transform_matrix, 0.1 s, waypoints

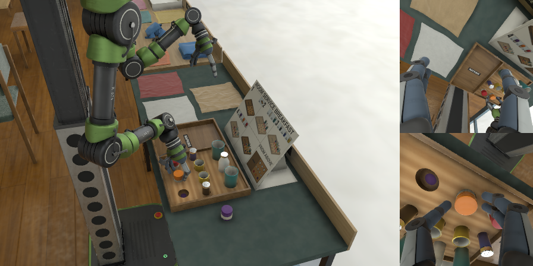R 242 -145 54, -1 0 -100, -58 81 0, 56, tips 0 -37 145, 12 36 147, -12 36 147. L 447 252 302, 0 0 -100, 50 -87 0, 126, tips 0 75 145, 12 -74 147, -12 -74 147. Base. Camera 101 -1199 1135, 17 76 -63, 97 -22 -1
right matrix: -0.814 -0.581 -0.005 0.242 -0.581 0.814 0.002 -0.145 0.003 0.005 -1.000 0.054; gripper: 0.056; thumb: 0.000 -0.037 0.145; index: 0.012 0.036 0.147; middle: -0.012 0.036 0.147
left matrix: 0.867 0.498 -0.002 0.447 0.498 -0.867 0.000 0.252 -0.002 -0.001 -1.000 0.302; gripper: 0.126; thumb: 0.000 0.075 0.145; index: 0.012 -0.074 0.147; middle: -0.012 -0.074 0.147
base: 0.000 0.000 0.000

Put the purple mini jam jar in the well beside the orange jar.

right matrix: -0.814 -0.581 -0.005 0.241 -0.581 0.814 0.002 -0.145 0.003 0.005 -1.000 0.070; gripper: 0.055; middle: -0.012 0.035 0.146
left matrix: 0.873 0.488 0.000 0.447 0.488 -0.873 -0.007 0.252 -0.003 0.006 -1.000 0.303
